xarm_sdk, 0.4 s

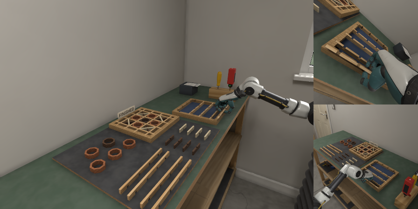R 541 -299 19, 10 -1 -99, 99 -11 10, 6, tips 17 32 107, 18 63 108, 7 43 74, -10 41 64, -22 40 57. Base. Camera 404 755 469, 45 -82 -36, -88 -47 -2
arm.set_servo_cartesian([541.3, -299.5, 19.2, 174.0, -0.4, 83.9])
arm.set_gripper_position(55)
arm.move_thumb(17.3, 31.8, 106.5)
arm.move_index(17.8, 62.7, 107.7)
arm.move_middle(6.7, 43.4, 74.4)
arm.move_ring(-9.6, 41.0, 63.6)
arm.move_little(-21.7, 39.9, 57.4)
base.move(0.0, 0.0, 0.0)

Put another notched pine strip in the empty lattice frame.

arm.set_servo_cartesian([541.0, -299.2, 20.8, 177.6, -0.3, 83.9])
arm.set_gripper_position(0)
arm.move_thumb(17.3, 36.7, 106.5)
arm.move_index(17.8, 57.7, 107.7)
arm.move_middle(6.6, 43.5, 74.6)
arm.move_ring(-9.6, 40.0, 66.3)
arm.move_little(-20.7, 38.9, 59.9)
base.move(-0.2, 0.0, 0.0)
